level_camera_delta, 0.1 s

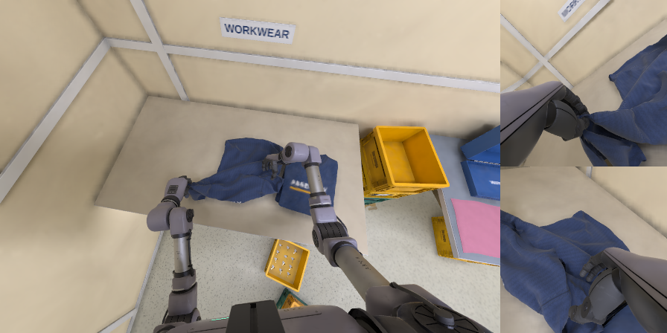R 93 784 270, -14 86 -50, -40 41 82, 56, tips 15 11 124, 24 82 125, 5 82 125, -14 83 122, -35 82 109. L -281 739 190, -3 96 26, -2 26 -97, 0, tips 15 -49 121, 22 -60 126, 5 -58 125, -11 -53 122, -29 -54 109. Base. Camera 886, 0 93 36, 100 0 0

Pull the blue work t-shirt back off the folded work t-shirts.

R501515498500505501499t500500500i500500500m500500500r500500500l500500500 L500500500t507469478i498526489m500513494r500500500l500500500 B500500500
